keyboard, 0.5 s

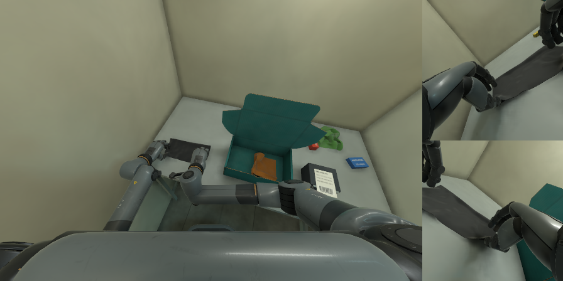R -60 647 353, 6 91 41, 19 -41 89, 25, tips 17 26 124, 25 67 124, 6 67 125, -14 68 121. L -241 645 390, 14 90 40, -21 42 -88, 25, tips 17 -26 124, 25 -68 124, 6 -68 124, -14 -68 121. Base. Head 0 54. Camera 684, 0 81 58, 100 0 0

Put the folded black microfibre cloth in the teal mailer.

R> a4 r21 s14 k6 e1 z5 thumb 0 -2 0 index 0 1 0 middle 0 3 0 ring 0 1 0 L> a9 r21 s13 k5 q1 j3 z4 thumb 0 1 0 index 0 -2 0 middle 0 -1 0 ring 0 -1 0
